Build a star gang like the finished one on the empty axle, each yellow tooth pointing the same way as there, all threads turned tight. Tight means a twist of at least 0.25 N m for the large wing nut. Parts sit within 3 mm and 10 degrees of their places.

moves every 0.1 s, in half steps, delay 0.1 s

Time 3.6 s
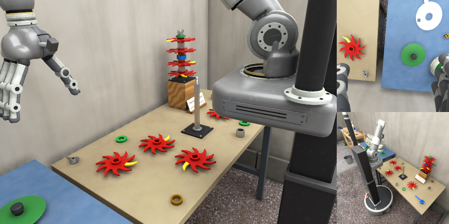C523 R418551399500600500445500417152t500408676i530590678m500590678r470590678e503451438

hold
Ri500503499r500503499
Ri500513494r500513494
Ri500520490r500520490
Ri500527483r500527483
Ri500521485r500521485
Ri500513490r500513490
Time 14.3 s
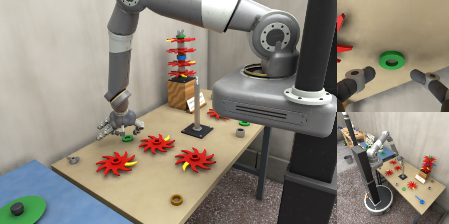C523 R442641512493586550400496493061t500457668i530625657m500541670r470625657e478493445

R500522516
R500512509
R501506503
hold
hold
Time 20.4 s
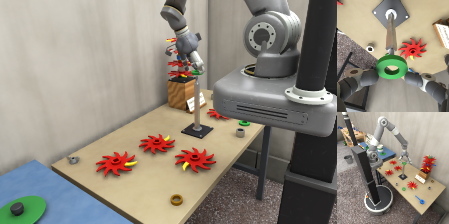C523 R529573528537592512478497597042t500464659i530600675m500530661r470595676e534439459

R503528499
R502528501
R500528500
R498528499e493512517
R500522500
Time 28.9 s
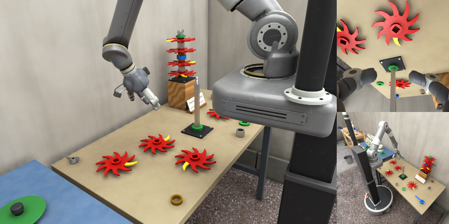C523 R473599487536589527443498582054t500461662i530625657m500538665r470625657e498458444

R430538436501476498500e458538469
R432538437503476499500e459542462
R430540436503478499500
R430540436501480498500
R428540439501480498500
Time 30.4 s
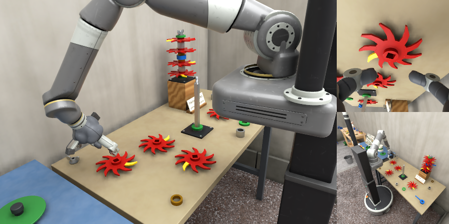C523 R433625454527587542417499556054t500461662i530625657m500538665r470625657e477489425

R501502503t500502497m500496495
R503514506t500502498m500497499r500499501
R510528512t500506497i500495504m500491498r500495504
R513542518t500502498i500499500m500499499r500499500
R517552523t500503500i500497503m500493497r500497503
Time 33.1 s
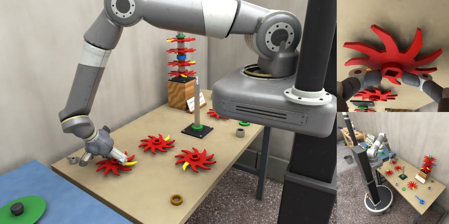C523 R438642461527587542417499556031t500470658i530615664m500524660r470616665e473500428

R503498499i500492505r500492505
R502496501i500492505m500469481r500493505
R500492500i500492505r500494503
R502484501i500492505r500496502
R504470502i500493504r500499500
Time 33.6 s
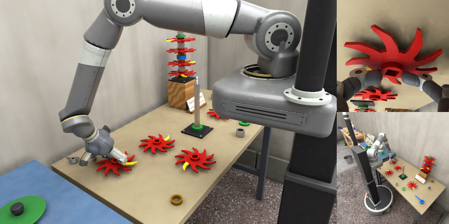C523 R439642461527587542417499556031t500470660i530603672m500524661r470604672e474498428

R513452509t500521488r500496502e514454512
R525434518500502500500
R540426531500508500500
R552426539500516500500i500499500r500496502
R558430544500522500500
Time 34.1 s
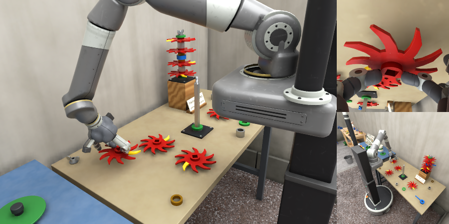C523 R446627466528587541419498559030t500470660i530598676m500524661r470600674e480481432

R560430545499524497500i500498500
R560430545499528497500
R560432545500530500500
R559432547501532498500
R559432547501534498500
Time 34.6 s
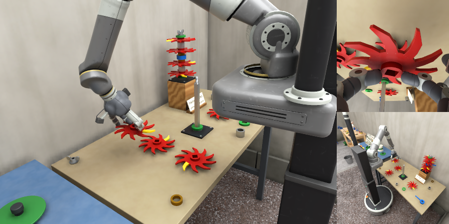C523 R463608479537587532437499577030t500470660i530595676m500524661r470597676e491465441

R558432544499536497500
R558434544498536499500
R558434544500536500500
R559434547501536498500
R559434547501536498500
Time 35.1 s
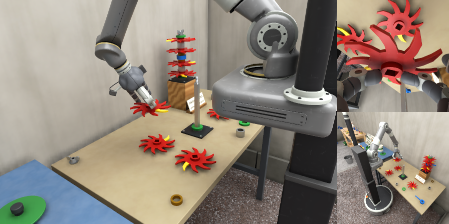C523 R479590491546587517467499594030t500470660i530595676m500524661r470597676e504454448

R559436547500536500500
R561438548500534500500
R565442548499534497500
R568448552499534497500
R570452555500532500500e541484529
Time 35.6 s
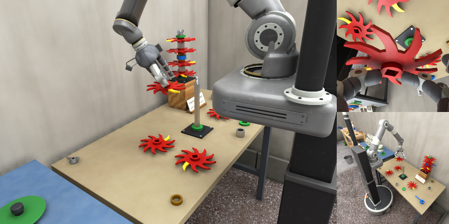C523 R497574504550587500500499600030t500470660i530595676m500524661r470597676e516447454

R575460556500530500500
R578468557501528498500
R574480557501524498500
R570488555500520500500
R565496548500514500500
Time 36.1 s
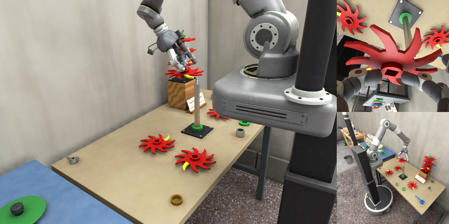C523 R517566520548587487527499596030t500470660i530595676m500524661r470597676e524445463

R553502537501508498500
R534504525501504498500
R519502515
R508498506
R502496501
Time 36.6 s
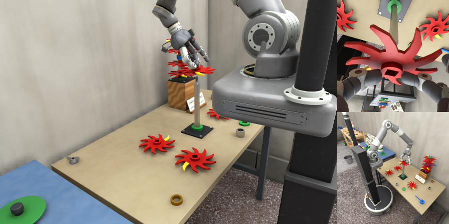C523 R528567528547587484533499594030t500470660i530595676m500524661r470597676e526447467

hold
hold
hold
R500504500499502502500
R500514500495506504500
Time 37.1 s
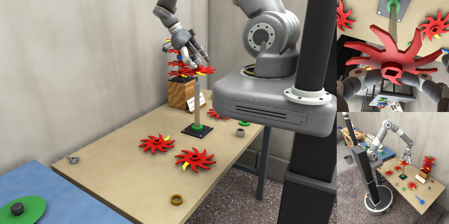C523 R528568528547587484533499595030t500470660i530595676m500524661r470597676e526447467

R500520500
R500524500
R501526498
R501526498
R500524500
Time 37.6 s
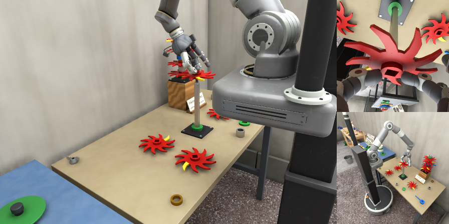C523 R528575528546587481535502594030t500470660i530595676m500524661r470597676e523450471

R499522502
R500520500
R500518500
R500516500
R500516500
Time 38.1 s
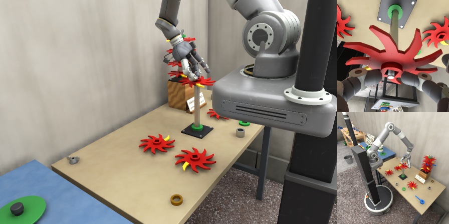C523 R528582528546587481535502594030t500470660i530595676m500524661r470597676e521454474

R500522500
R500532500
R500546500
R500560500
R500578500
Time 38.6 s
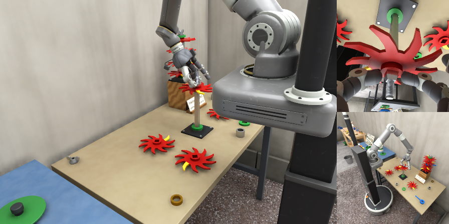C523 R528592528546587481535502594030t500470660i530595676m500524661r470597676e517460478

R500590500
R500594500e480562542
R500594500
R500594500
R500590500
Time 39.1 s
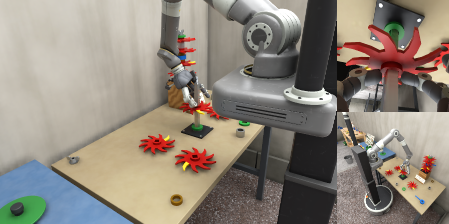C523 R528616528546587481535502594030t500470660i530595676m500524661r470597676e512474487

R502570501
R500546500
R500526500t500521487i500499501m500471482r500499500
R500516500
R500510500r500498500
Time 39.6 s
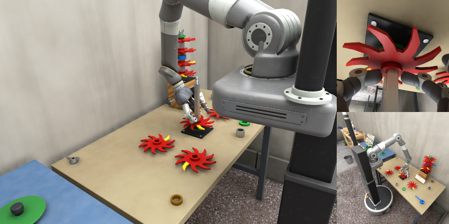C523 R528634528546587481535502594030t500470660i530595676m500523661r470596676e508489493

R500506500
hold
R500500500
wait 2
R500502500t500512494m500484493
R502500501t500499500m500499500
R502496501t500498500m500501500
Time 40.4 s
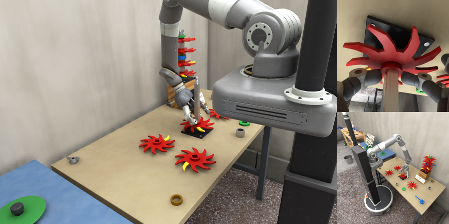C523 R528636528546587482535501594030t500470660i530594677m500523661r470594676e508489493

R500492500t500497500m500503500
R500484500t500496500m500505500
R498472499t500493499i500510495m500509500r500510495
R498450499t500494500i500519490m500510501r500520489
R497428501t500496500i500523486
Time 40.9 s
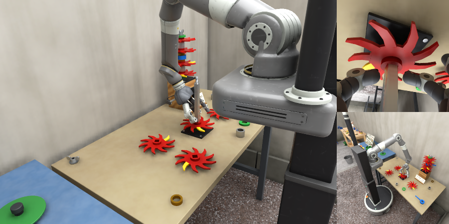C523 R528630528545587482535502594043t500464659i530600674m500530661r470600673e509484491

R499410502t500499500r500515490
R499398502i500510492r500512491
R497394501i500507494r500509493e529430466
R496392500i500505495r500506495
R500392500i500503497
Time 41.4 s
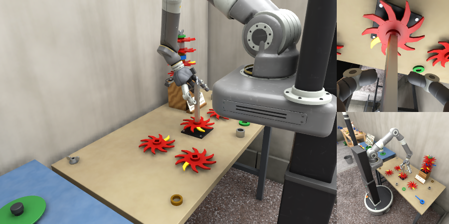C523 R528604528545588482535501594050t500462659i530622659m500535661r470622659e516464481

R500392500i500502498
R504392500
R512396499499502497500
R530406495499506497500
R549426492499512497500
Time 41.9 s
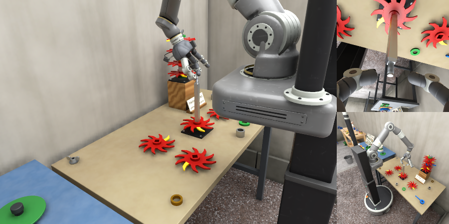C523 R530574528545588482536501593050t500462659i530624657m500535661r470624657e526448469

R572480488499518497500
R587532485499522497500
R587560485499524497500
R582566487501524498500
R576570484504526497500
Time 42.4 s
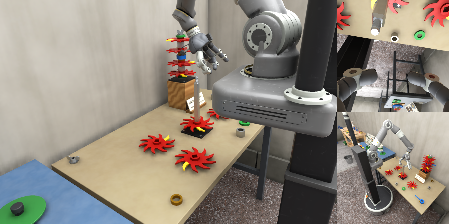C523 R551577524542587474553500585050t500462659i530624657m500535661r470624657e532448474

R574574485504528497500
R566580487503528499500
R557588487503526499500e512546563
R543594487504526497500e509556564
R532598487504524497500
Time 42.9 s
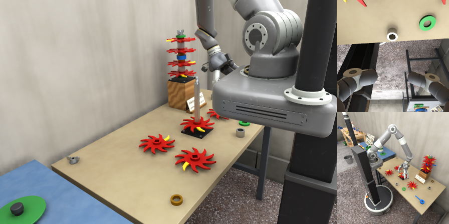C523 R569600520536587465573497568050t500462659i530624657m500535662r470624657e533461490

R522598489503522499500
R516594491503520499500
R512582490503514499500
R507566490503510499500
R505544491
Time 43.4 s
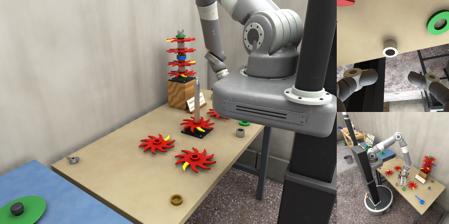C523 R574623517531586460584495554050t500462659i530624657m500535661r470624657e534477502

R502526496502502501500
R501512498
hold
hold
hold
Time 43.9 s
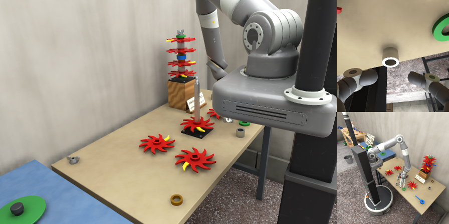C523 R574631516530586459586495551050t500462659i530624657m500535662r470624657e534482505

hold
R503510495
R506522489
R509534482
R511542479
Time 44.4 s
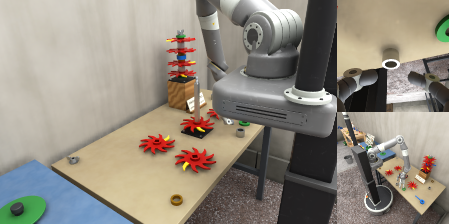C523 R575635514530586459586495551050t500462659i530624657m500535662r470624657e534485507

R511542479
R509538482
R507528488
R504516493
R502506496
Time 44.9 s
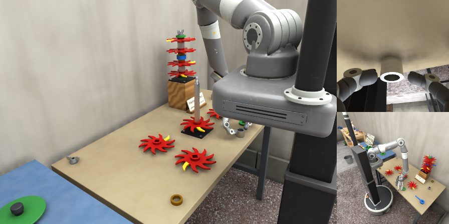C523 R578644509530586459586495551050t500462659i530624657m500535662r470624657e535492510

R501502498
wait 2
R500502500t500504499m500496499
R501502498t500505499m500495499
R501502498t500504499
Rm500495499
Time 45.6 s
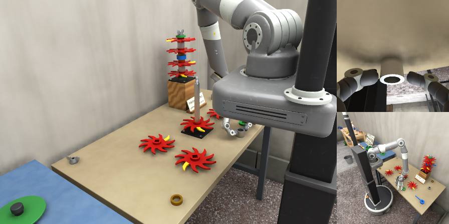C523 R578645509530586459586495551043t500466659i530624657m500532661r470624657e535493510

Rt500502499m500494499
Rt500507500
Rt500506500m500495500
Rt500501499m500498499
Rt500503498i500496504m500492497r500496504
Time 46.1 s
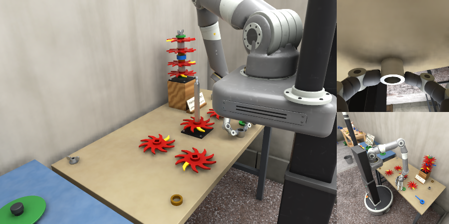C523 R578645509530587459586495551035t500469659i530624657m500528661r470624657e535493510

R500500500t500506497i500493506m500487494r500493506
Rt500508497i500493506m500486494r500493506
R500498500t500509496i500492506m500486494r500492506
R500496500i500492506r500492506
R500494500i500492506r500492506
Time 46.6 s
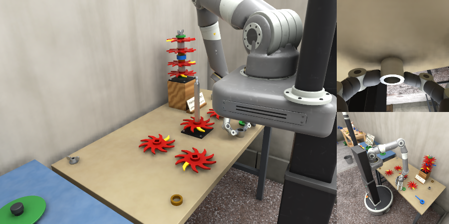C523 R578645509530586459586495551033t500470658i530614666m500526660r470614666e535492510

R500492500i500492505r500492505
R498484504i500492505r500492505
R496474507i500492505r500494504
R490454515i500492504r500494504
R484434526
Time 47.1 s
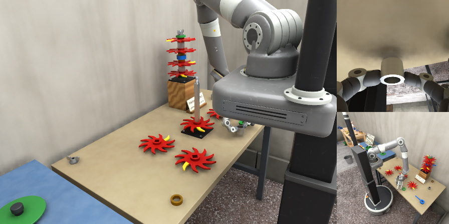C523 R577638511529587460586495551033t500470658i530602673m500526660r470603673e534487508

R478420533r500499500e503440472
R473412538i500496502e503440470
R472406540
R467406537r500497501
R464404526498492499500
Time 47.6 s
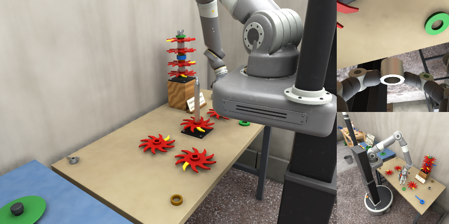C523 R569614521529587460586495551033t500470658i530595676m500526660r470601674e534470498

R463402514498484499500i500499500r500496502
R462402503498476499500r500496502
R460404495498472499500
R458406489498468499500
R456408488498466499500
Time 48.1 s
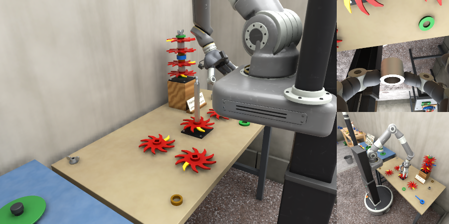C523 R560589522537587467574495568033t500470658i530594676m500526660r470596676e531455484

R447414492498466499500
R436424500498468499500
R424444512498470499500
R415466518498474499500
R422488522498480499500
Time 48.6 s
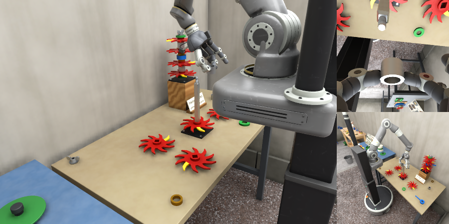C523 R540568523546587481547495588033t500470658i530594676m500526660r470596676e529444465

R437504521498486499500
R458508516500490500500
R476508510
R489504503499498502500
hold
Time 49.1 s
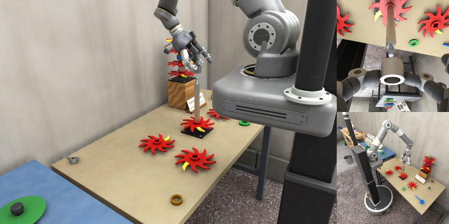C523 R529570527548586484539495592033t500470658i530594676m500526660r470596676e524447467

hold
hold
R500506500
R500516500502500501500
R501522498
R501526498e500510513
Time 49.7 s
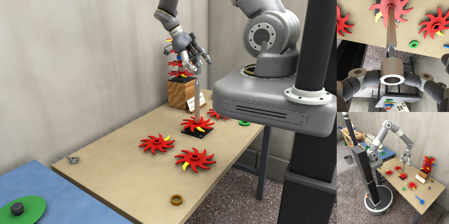C523 R529572527547587484539495592033t500470658i530594676m500526660r470596676e523448468

R500528500
R502528501
R500528500
R498526499
R500522500
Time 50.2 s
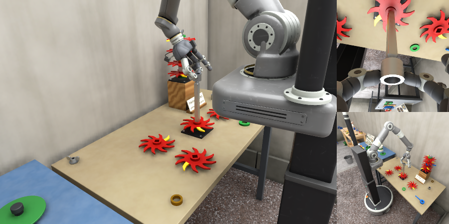C523 R529580527547587484539495592033t500470658i530594676m500526660r470596676e521452471

R500520500
R500518500
R500518500
R500524500
R500534500
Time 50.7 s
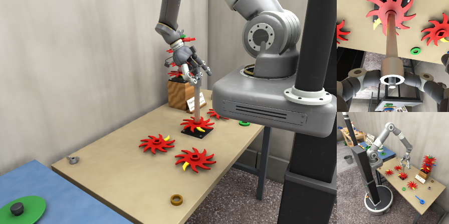C523 R529586527547587484539495592033t500470658i530594676m500526660r470596676e519455474

R500548500
R500564500
R500580500
R500590500
R500596500
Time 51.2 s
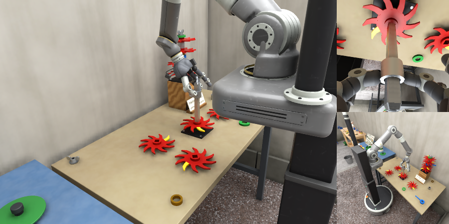C523 R529604527548586484539495592033t500470658i530594676m500526660r470596676e513467482

R500594500501500503500
R500582500
R500568500
R501548498
R500530500
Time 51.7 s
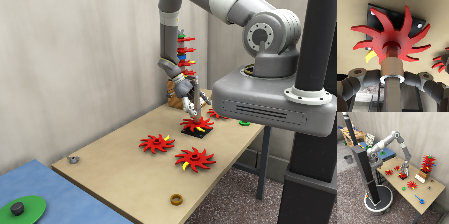C523 R529627527547587484540496592033t500470658i530594676m500526660r470596676e508483489

R500518500
R501514498
R500508500
hold
hold
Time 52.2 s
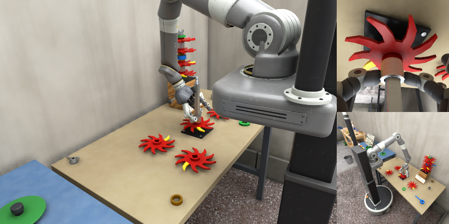C523 R529631527547587484540495592033t500470658i530594676m500526660r470596676e507485490

R500498500t500506498m500489496r500499500
R500496500t500502499m500496499
R500494500t500499500m500501500r500501500
R500490500t500498500m500502500r500501500
R496484503t500497500m500503500
R486478506t500496500m500503499
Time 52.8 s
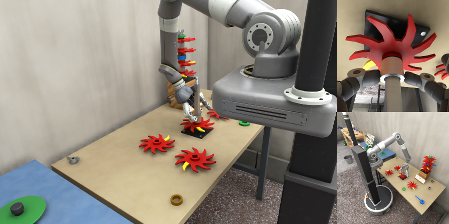C523 R529630527547587484539495592037t500468658i530594676m500528660r470596676e507484489

R463472510t500495500i500514493m500505499r500514492
R442468512500498500500t500497500i500520489m500504500r500517490
R422466502498492499500i500522486r500516490e484492480
R408470485498486499500i500516489r500516489
R408476465498482499500i500511492m500501500r500512490
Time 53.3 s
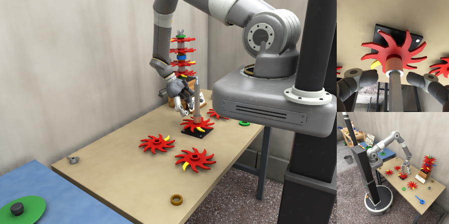C523 R514621528547587486536496593046t500464658i530616664m500533660r470613666e503481484

R411482446498480499500i500506495r500508493
R417486440497476501500r500504496
R418488436497476501500i500502498r500505496
R418490434497476501500i500503497
R419494434497476501500r500504496
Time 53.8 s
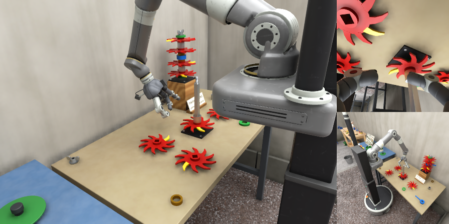C523 R492617515549587494517497598047t500464658i530622659m500534660r470621660e496479472

R423504436498478499500
R427514441498482499500i500504496r500501499
R440526450498486499500
R459532462498492499500
R479530480497496501500e489524499
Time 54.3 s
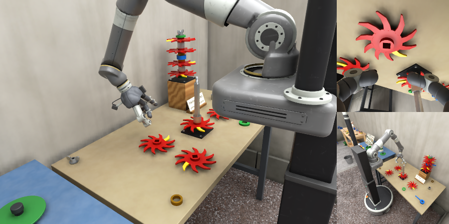C523 R471621497550586502497499600047t500464658i530622659m500534660r470625657e485485459

R496522491e498514508
R503512499
hold
hold
hold
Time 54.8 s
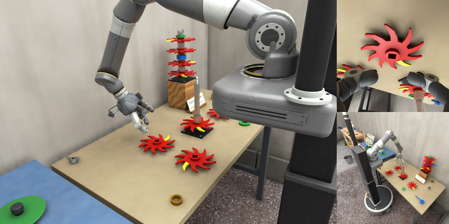C523 R469625495550587502496500600047t500464658i530622659m500534660r470625657e485487460

R509512500
R516528500
R525544500
R530552503502502501500
R532554503
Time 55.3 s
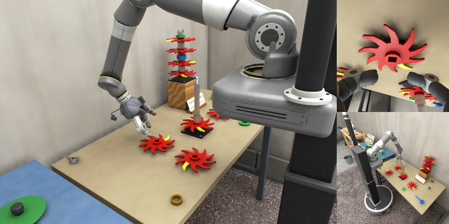C523 R473632495550587502496500600047t500464658i530622659m500534660r470625657e484491462

R526548502
R521534500
R513520500
hold
R502502501
